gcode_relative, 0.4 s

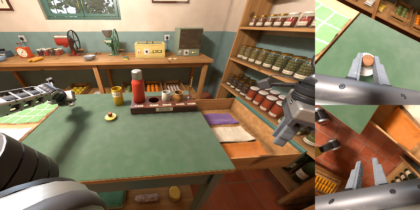R 481 -97 981, 0 -2 -100, 100 -2 0, 22. L 287 818 865, 41 64 -65, 84 -54 0, 23. Base. Head 35 34. Camera 112 51 1236, 67 48 -57, 58 -81 0

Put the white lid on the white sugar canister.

T2 G91 G1 X2.1 Y-59.3 Z32.8 A0.0 B0.1 C-2.9 S15.1
